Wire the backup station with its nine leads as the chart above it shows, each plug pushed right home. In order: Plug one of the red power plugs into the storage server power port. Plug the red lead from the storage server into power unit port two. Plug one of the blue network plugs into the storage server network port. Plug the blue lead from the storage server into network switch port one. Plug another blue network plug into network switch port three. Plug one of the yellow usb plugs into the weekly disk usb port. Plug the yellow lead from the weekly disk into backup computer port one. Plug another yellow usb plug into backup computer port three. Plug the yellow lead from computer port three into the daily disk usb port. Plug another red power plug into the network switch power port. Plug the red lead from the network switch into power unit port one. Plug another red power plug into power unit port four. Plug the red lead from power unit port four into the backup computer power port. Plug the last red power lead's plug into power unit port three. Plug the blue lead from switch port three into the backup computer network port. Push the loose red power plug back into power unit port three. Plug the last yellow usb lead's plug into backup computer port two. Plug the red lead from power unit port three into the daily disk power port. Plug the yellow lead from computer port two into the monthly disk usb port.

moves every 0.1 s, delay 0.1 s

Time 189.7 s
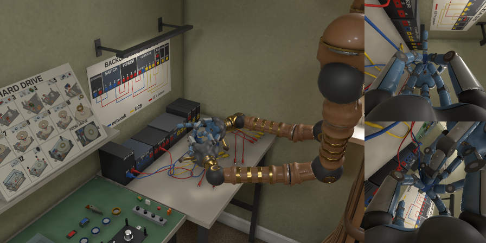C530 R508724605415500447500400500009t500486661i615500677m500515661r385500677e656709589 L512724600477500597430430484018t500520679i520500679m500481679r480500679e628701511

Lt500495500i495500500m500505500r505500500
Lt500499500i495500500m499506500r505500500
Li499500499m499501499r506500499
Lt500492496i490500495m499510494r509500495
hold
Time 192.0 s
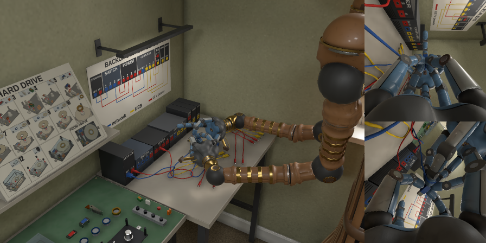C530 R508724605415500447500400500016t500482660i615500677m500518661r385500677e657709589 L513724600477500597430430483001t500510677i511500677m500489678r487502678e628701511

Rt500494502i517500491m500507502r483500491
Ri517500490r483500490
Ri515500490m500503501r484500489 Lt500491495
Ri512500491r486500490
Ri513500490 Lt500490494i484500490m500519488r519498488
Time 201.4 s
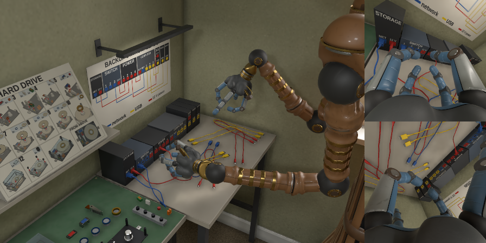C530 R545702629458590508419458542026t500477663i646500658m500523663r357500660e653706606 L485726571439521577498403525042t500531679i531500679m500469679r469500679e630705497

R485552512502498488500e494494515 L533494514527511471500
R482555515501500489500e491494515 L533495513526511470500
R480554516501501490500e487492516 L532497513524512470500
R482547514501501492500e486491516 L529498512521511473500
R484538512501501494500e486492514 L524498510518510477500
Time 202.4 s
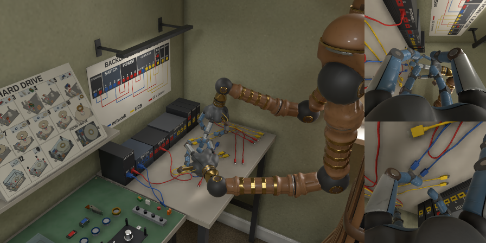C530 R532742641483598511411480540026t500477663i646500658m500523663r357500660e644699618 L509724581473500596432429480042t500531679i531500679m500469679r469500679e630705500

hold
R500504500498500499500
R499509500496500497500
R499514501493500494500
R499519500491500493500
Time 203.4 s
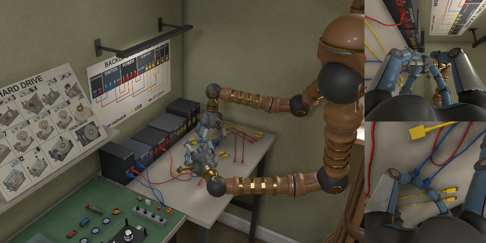C530 R532756641498600494409500542023t500480660i646500658m500523663r356500659e635694624 L509723581473500596432429481042t500531679i531500679m500469679r469500679e630705500

R501512499t500499503m500497500r498500498
Rt500504504m500495500
R501511499t500506505
Rt500500505m500495500
Rt500497504m500495500
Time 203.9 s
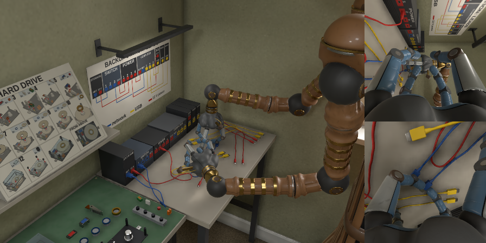C530 R532756641499600495409502542011t500488659i646500658m500519663r356500659e634693625 L509724581473500596432429480042t500531679i531500679m500469679r469500679e629705499

Rt500498502i499500501m500494497r499500499
Rt500500501i496500504m500494495r501500501
Rt500501501i493500505m500494495r503500502
R501510499i494500505m500493495r504500503
Rt500502501i495500504m500492495r505500504
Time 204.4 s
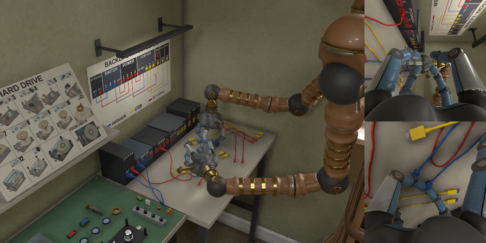C530 R532756641499600495409502542010t500487659i639500663m500517662r357500660e634693625 L509724581473500596432429481042t500531679i531500679m500469679r469500679e629705499

Rt500502500i493500505r505500504
Rt500503500m500491494r505500505
hold
Ri495500503m500489493r506500505
Rt500504499i495500503m500489492r508500506
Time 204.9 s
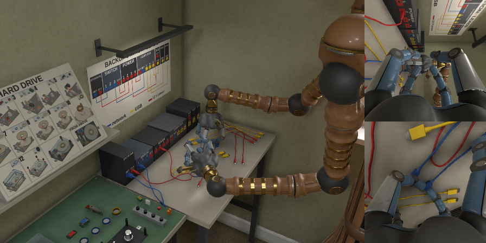C530 R532756641499600495409502542010t500487659i632500668m500517662r356500660e634693625 L509724581473500596432429481042t500531679i531500679m500469679r469500679e629705499

R501506498i495500503m500488492
R500502497t500505498i495500503m500487491
R500494496
R499486494499499504500t500506497i496500503m500486490
R498478491501497509500t500508495i497500502m500485489r508500506
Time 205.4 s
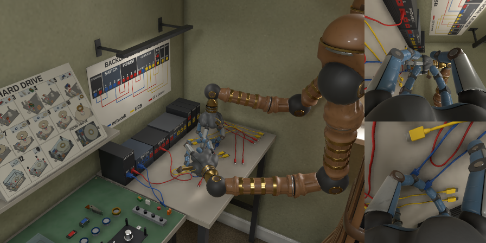C530 R531754640497600495409500541009t500486661i626500672m500515662r362500664e635694624 L509724582473500596432429481042t500531679i531500679m500469679r469500679e630705500

R497474489504494514500t500509494m500485489r508500506e523512489
R497479487506492520500t500510493m500485489r508500505
R496485486507490524500t500511492i498500501m500484488r508500505
R495489486507490525500
R495492488506491523500t500512490i498500501m500482486r506500504
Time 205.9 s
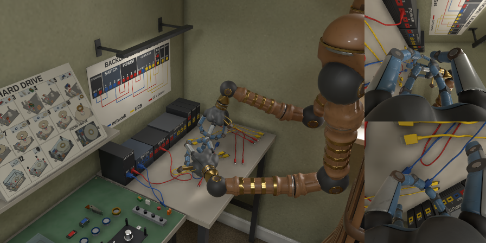C530 R528743634461592501411461525008t500486663i623500674m500514662r373500671e653706606 L509723581473500596432429481042t500531679i531500679m500469679r469500679e630705500

R495494489505492521500t500513490i497500501r506500503
R495495489505492520500t500513489m500481485
R495494489504492522500t500514488i497500501
R495491489503491525500i498500501m500480484r504500502e505502436
R495490489502491526500i497500502m500479483r504500502e506499452
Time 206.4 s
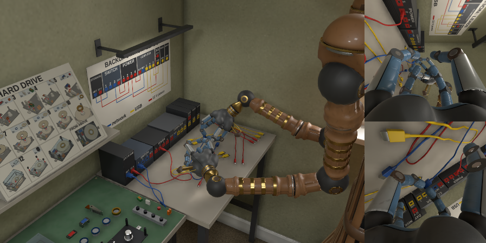C530 R523738628426567497433427507008t500486663i619500675m500514662r379500675e659711572 L509724581473500596432429481042t500531679i531500679m500469679r469500679e630705499

R496491488502491525500e506499468
R495489489500490526500e504499481
R494486489498490526500t500515487i498500501r502500501
R492485488498489525500
R487484482497484524500
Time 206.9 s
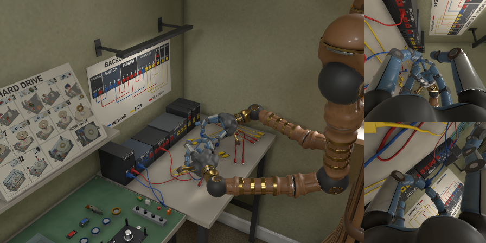C530 R519730621405526480474404498008t500486663i617500677m500514662r383500677e661711563 L509724581473500596432429481042t500531679i531500679m500469679r469500679e630705499

R484484477496480522500
R483488475496480517500 L501500500
R482492474497482510500 L501500501
R486496478498487504500 L501500501
R490498483499492501500 L501500500500500499500
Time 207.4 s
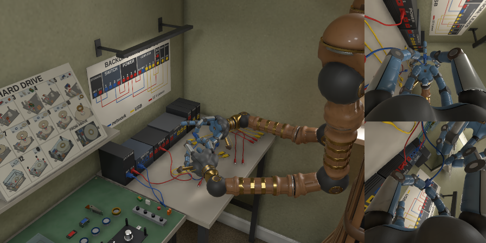C530 R510724608413500451499400500008t500486663i616500677m500514662r384500677e658710587 L509724582473500596432429481042t500531679i531500679m500469679r469500679e630705500

R495499489500496501500
hold
R501499498
hold
hold
L502501495501498501500
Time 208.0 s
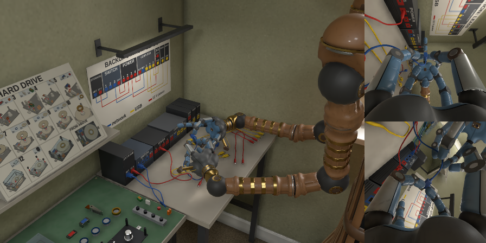C530 R508724605415500448500400500008t500486663i616500677m500514662r384500677e657710589 L509724582473500596431430481042t500531679i531500679m500469679r469500679e630705500

L506503490502496501500
L511505483503493501500
L514507477505490503500
L515508475504489508500e525485520
L514508476500489513500e521485520
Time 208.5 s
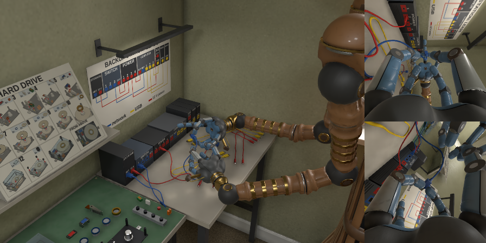C530 R508724605415499447500400500008t500486663i616500677m500514662r384500677e657710589 L514727572459492591440427467042t500531679i531500679m500469679r469500679e642699507

L510506482493490521500e514485524
L505503489487490528500e507488522
L502501494482491533500e505493512
L501500498479492536500e504496503
L501500499477493537500
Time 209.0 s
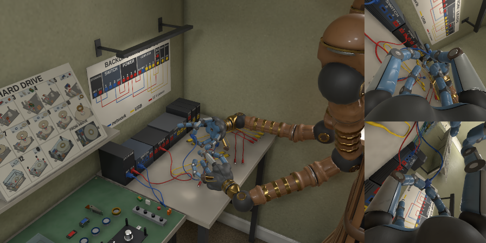C530 R508724605415500447500400500008t500486663i616500677m500514662r384500677e657710589 L517729567448489585495401485042t500531679i531500679m500469679r469500679e647693516

L501500499477492537500
L500499501479493535500e502498504
L498499504480493532500
L495498511484494526500
L494496520489496519500t500498500i498500500m500502500r503500500
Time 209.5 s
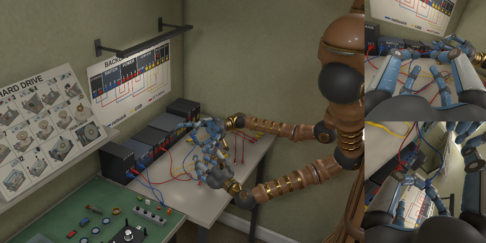C530 R508724605415500448500400500008t500486663i616500677m500514662r384500677e657710589 L516728569444488582554420525042t500531679i531500679m500469679r469500679e649692517

L494496527493498511500t500495500i495500500m500505500r505500500
L495495532497499504500t500495500m500505500r505500500
L497495534499500501500t500495500i495500500m500505500r506500500e496496513
L500495535500500500500t500499500i497500499m500503499r503500499e496494514
L500495531t500493497i490500496m500510496r510500496
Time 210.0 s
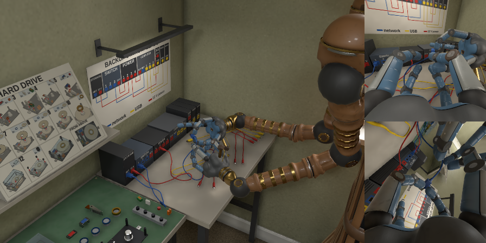C530 R508724605415500447500400500008t500486663i615500677m500514662r384500677e657710589 L513726587444487582562428531030t500525679i526500679m500474679r475500679e646690522

L500496527t500499499i499500499m500502499r502500499
L498497520t500495498i494500497m500506497r507500497
L497497515t500494498i491500496m500509496r509500496
L498497509t500493497i490500495m500510495r510500495
L498499504t500503502i505500503m500495503r495500503
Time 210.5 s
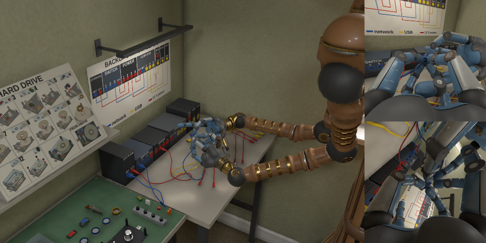C530 R508724605415500448500400500008t500486663i615500677m500514662r384500677e657710589 L512725599444487582561428531011t500517675i516500674m500486674r486500674e644689525

Lt500502504i509500505m500496505r496500505
L500499500
Lt500497501m500501502r501500502
Lt500494500m500505500r503500501
Lt500494500m500505500r504500501
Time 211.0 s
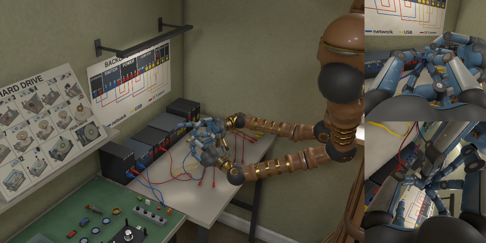C530 R508724605415500448500400500008t500486663i615500677m500514662r384500677e657710589 L512725599444488582561427531015t500517679i524500679m500482679r484500679e644689525

Lt500495500m500505500r504500500
Lt500500499m500501499r505500500
Lr506500500
Lt500495497i497500498m500506497r503500498
L500499499t500491496i492500496m500510495r507500495
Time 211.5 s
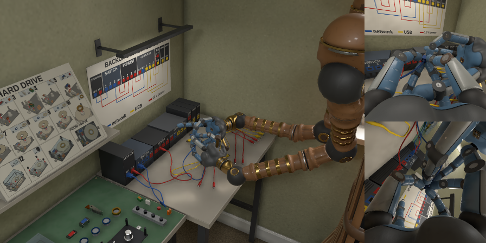C530 R508724605415499448500400500008t500486663i615500677m499514662r384500677e657710589 L512725599444488582561427531011t500515679i524500679m500484679r489500680e644689525

Lt500491497i491500496m500511495r508500494
Lt500495498i495500498m500508496r507500496
Lt500495498r506500497
hold
hold
Rm501479481r501500500
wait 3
Rt500508493m501487490
Rt500501499m500499499
Rt500499500m500501500
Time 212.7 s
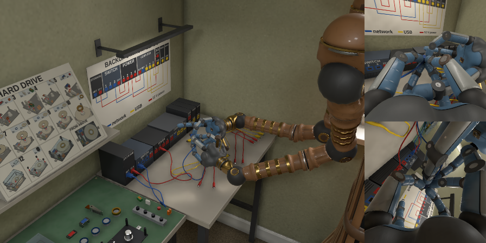C530 R508724605415499448500400500008t500486663i615500677m499514662r385500677e657710589 L512725599444488582561427531006t500512678i519500677m500486678r489499678e644689525

Rt500498500m500502500
Rt500497500m500503500
Rt500496500m500503500
Rt500492500i511500494m500508500r488500494 Li497500499m499507497
Rt500492500i519500490r480500489 Lt500495497i497500498m499508496r507501495
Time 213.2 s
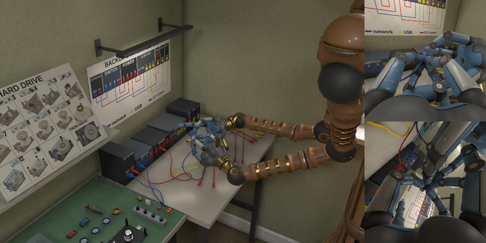C530 R508724605415500448500400500015t500483663i616500677m499517662r385500677e657710589 L512725599444488582561427531003t500511678i518500676m501488677r490499678e644689525

Ri520500488m501506500r480500489 Lt500494497i496500498m499509496r508501495
Rt500498500i517500488r481500487 Li495500497m499510494r509501494
Ri515500489r487500490 Lt500493496i494500497m498511494r511501494
Ri515500488 Lt500492495i493500496m498512493r512501493
R503499498i518500486r495500496 Lt500491495i492500496m498513493r513501493
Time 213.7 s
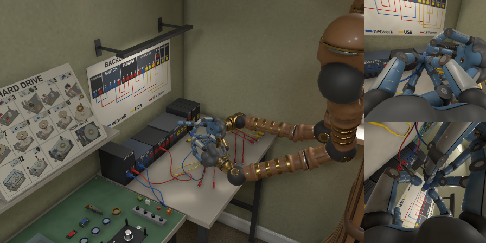C530 R508724606414500448500400500029t500476663i632500669m500524662r358500661e657710589 L512725599443488581561427532001t500510678i517500675m502489677r490499677e645689526

R508499501i518500485 Li491500496m498514492r514501492
R514498505500499499500i519500484r499500499 L496499498500500500500t500490494i491500495m498515491r515501491
R521496509500499497500i523500480 L490500495498498499500t500489493i489500494m498516490r516501490
R525492512499500493500i523499478 L482501489497496497500t500488493i488500493m498517489r517501489
R527486515496501488500i526499475r497500497 L472502482495494495500t500487492m498519488r518501488
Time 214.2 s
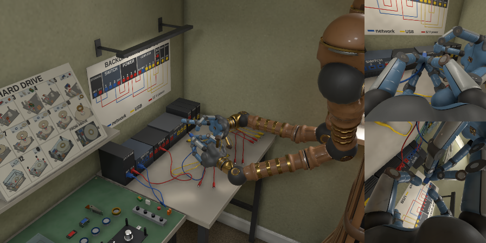C530 R514723610413503451497400501029t500476663i633500668m500524662r357500660e660711581 L510725598440490579559427535001t500510678i515500675m502489678r491499678e645688527

R523481514491503483500i525502476 L464504478493491495500t500486492i487500492m498520487r519501487e487500509
R515480514486507479500i504501496 L461506476493489494500t500486491i486500491m498521486r520501486e487497514
R510480511482510477500i495500505 L461507475493488493500t500485491i485500491m498522486r521501486e486497514
R508482509479511478500i490500510 L463509477492489494500t500484490i484500490m498523485r522501485e484496515
R506484507477513479500i492500508r496500496 L465511480493489494500m498524484
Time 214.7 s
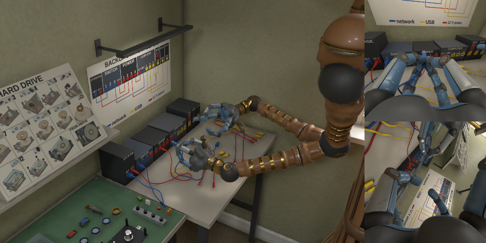C530 R524714618411524460463411528029t500476663i652500651m500524662r357500660e661711575 L489730585426507567542427554001t500510678i514501675m502489678r491499677e637687533

R505485505476514480500 L468514485494490495500
R504485505475515481500 L472518490495492496500r522501485e481507498
R504485505475517482500 L476519494496493496500i484499490e482512490
R505486505476519484500 L481518498497495497500e484512489
R505488505476520485500 L486515500498497498500e485512487
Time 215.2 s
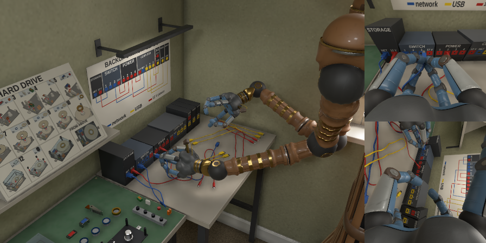C530 R526707623413541471453454575029t500476663i646500657m500524662r357500660e661711575 L472739580418519554528430566001t500510678i514501675m503489678r491499677e627691532

R505489505475520485500 L491511500e489510487
R505490505475522486500 L495506501e493508489
R505492505476524487500 L498503501t500486491i487499492m497521486r519501487e496506493
R505494505476525488500 Lt500489494i491499495m497517490r515501491e498502497
R505495506475527489500
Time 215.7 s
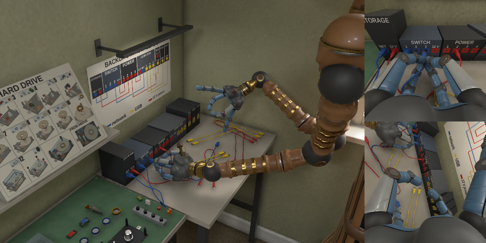C530 R529703627417554486487507599029t500476663i646500657m500524662r357500660e660711578 L468744580417521552525431567001t500510678i514501675m503489678r491499677e623695527

R505496506476528490500 Lt500489493r515501490
R505497506477528492500 Lt500488493
R505498505479526493500 Lr516501490
R504498504482523494500
R503499503488517496500
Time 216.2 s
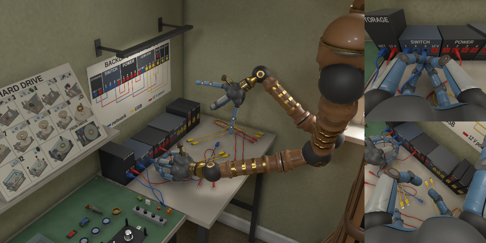C530 R532702631424565501540546579029t500476663i646500657m500524662r357500660e659711581 L468744580417521552525431568001t500510678i514500675m503489678r491499677e623695527

R502499501493511498500
R501498499497505499500
hold
hold
L500499499499499500500
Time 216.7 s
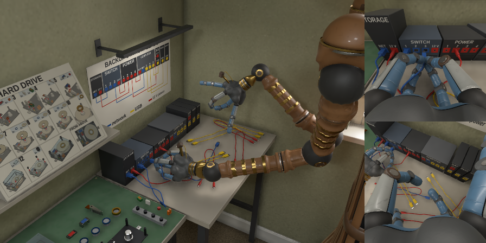C530 R533702632426567505552552567029t500476663i646500657m500524662r357500660e659711582 L468744580417521552525431568001t500510678i514500675m503489678r491499677e623695527

L501499501497499501500
L501499503496499502500
L501500504495498502500
L500500504494498501500
L499499503496499501500
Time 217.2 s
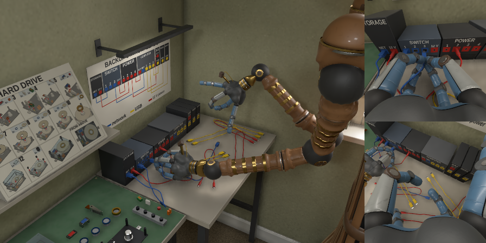C530 R533702632426567505552552568029t500476663i646500657m500524662r357500660e659711582 L468744582416522549525437573001t500510678i514500675m502489678r491499677e624693529

L498499501
hold
hold
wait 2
L500499500
L499499501
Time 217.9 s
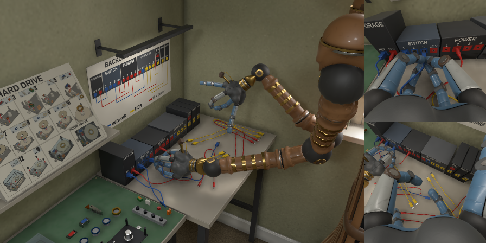C530 R533702632426567505552552568029t500476663i646500657m500524662r357500660e659711582 L467744583415523548525439575001t500510678i514500675m502489678r491499677e624693529

L498499501
L497499501
L496499501
L495500502t500486492i488500493m498520488r519501488
R500500499 L494500503t500485490i486500491m498522485r521501485
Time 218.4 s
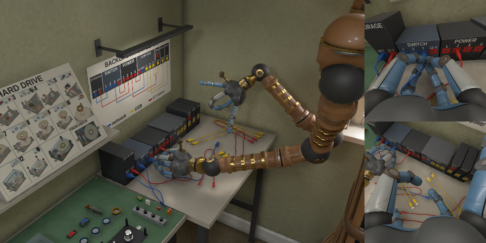C530 R533701632426567505552552568029t500476663i646500657m500524662r357500660e659711582 L467744583415523547525439575001t500510678i514500675m502489678r491499677e622693529

L493500504t500483489i483500489m498525483r524501483
L491501505
L490501506i484500490r523502484
L500501500
hold
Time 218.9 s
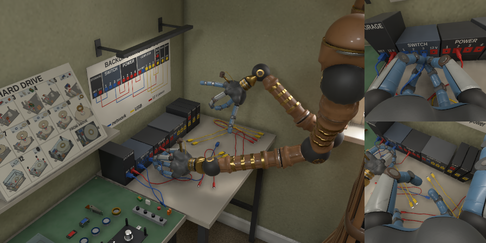C530 R533701632426567505552552568029t500476663i646500657m500524662r357500660e659711582 L467744584415523547525439575001t500510678i514500674m502489678r492498677e622693529

hold
hold
hold
hold
L502500498
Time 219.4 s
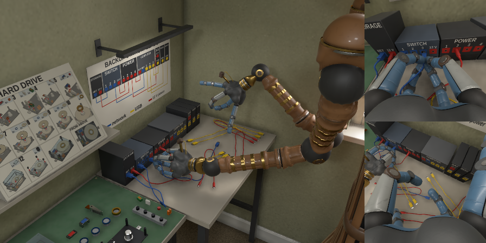C530 R533702632426567505552552568029t500476663i646500657m500524662r357500660e659711582 L467744584415523548525439575001t500510678i514500674m502489678r494499676e623693529

L506500495
L508499493t500488493i490500494m498518489r513501491
L509498493i491500495
L506499495m498517489
hold
